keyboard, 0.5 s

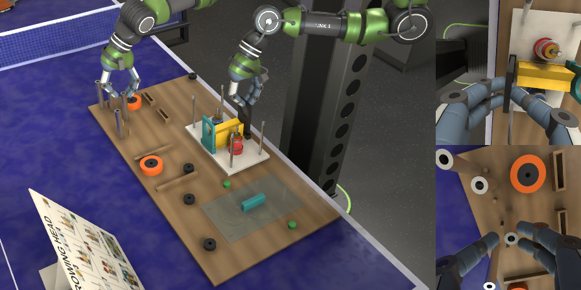R -263 786 1118, 0 100 0, 91 0 42, 21, tips 0 -20 145, 12 18 147, -12 18 147. L 93 760 1050, 7 100 3, -84 8 -54, 2, tips 0 9 145, 12 -10 146, -12 -10 146. Base. Camera 901, 1 66 75, 100 -2 0

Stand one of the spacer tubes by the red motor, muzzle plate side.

R> a1 f4 x21 thumb 0 5 0 index 0 -7 0 middle 0 -6 0 L> d1 f7 s2 q1 x2
